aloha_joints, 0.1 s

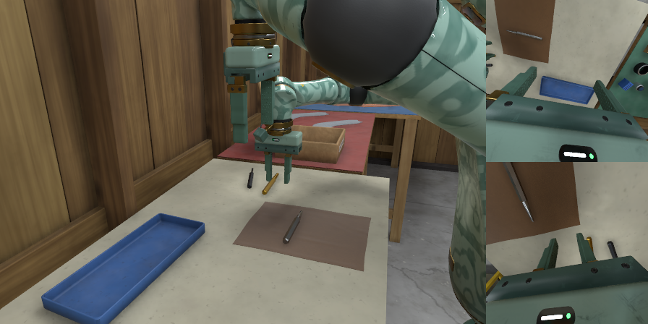R joints 101 27 -86 91 -129 113 -64, 555 -111 75, 0 1 -100, 100 1 0, 37. L joints 139 39 -99 95 162 -125 101, 501 191 287, 0 0 -100, 0 100 0, 110. Torso joints 208. Base. Camera 303 710 423, 37 -87 -34, -92 -38 -2
[2.429, 0.673, -1.729, 1.663, 2.828, -2.180, 1.763, 1.00, 1.769, 0.470, -1.500, 1.583, -2.260, 1.969, -1.120, 0.33, 0.208, 0.000, 0.000, 0.000]

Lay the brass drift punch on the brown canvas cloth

[2.430, 0.673, -1.729, 1.663, 2.828, -2.181, 1.763, 1.00, 1.798, 0.544, -1.528, 1.482, -2.222, 1.945, -1.288, 0.35, 0.208, 0.000, 0.000, 0.000]
